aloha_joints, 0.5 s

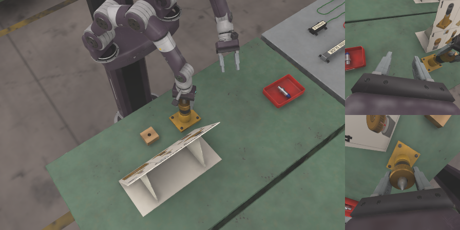R joints -19 32 25 91 0 32 -107, 446 -54 125, -1 0 -100, -82 -58 0, 58. L joints 16 -1 55 101 109 37 31, 488 180 219, 65 -41 -64, -53 -85 0, 56. Torso joints 807. Base. Camera 1102 -610 1379, -44 32 -84, 65 76 -5
[0.283, -0.012, 0.960, 1.761, 1.905, 0.654, 0.534, 0.60, -0.334, 0.566, 0.432, 1.595, 0.008, 0.552, -1.861, 0.62, 0.807, 0.000, 0.000, 0.000]

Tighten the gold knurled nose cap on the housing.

[0.283, -0.010, 0.959, 1.760, 1.905, 0.654, 0.535, 0.60, -0.334, 0.569, 0.434, 1.584, 0.005, 0.564, -0.724, 0.51, 0.808, 0.000, 0.000, 0.000]
